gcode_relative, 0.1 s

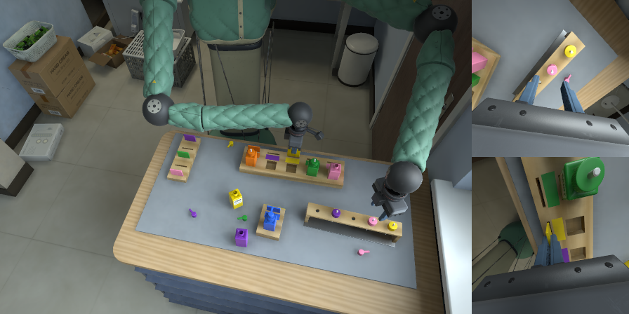R 582 264 87, 0 0 -100, 98 -20 0, 4. L 886 504 171, -1 -1 -100, 97 23 -1, 44. Base. Camera 1351 106 1159, -56 -6 -82, -3 100 -5

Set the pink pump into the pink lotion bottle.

T1 G91 G1 X0.0 Y0.0 Z0.0 A0.0 B0.0 C0.0 S0.0
T2 G91 G1 X0.8 Y0.4 Z-7.3
